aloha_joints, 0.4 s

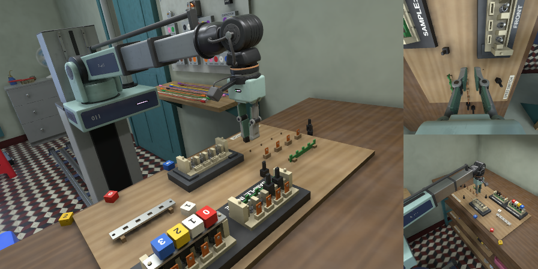R joints -9 95 142 142 0 -95 99, 782 115 95, 0 0 -100, -100 0 0, 16. Torso joints 569. Base. Camera 1196 -319 352, -76 53 -38, 62 77 -15
[-0.156, 1.657, 0.142, 0.142, -0.004, -1.659, 1.730, 0.16, 0.569, 0.000, 0.000, 0.000]

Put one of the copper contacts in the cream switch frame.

[-0.200, 1.627, 0.153, 0.153, 0.000, -1.626, 1.773, 0.16, 0.569, 0.000, 0.000, 0.000]
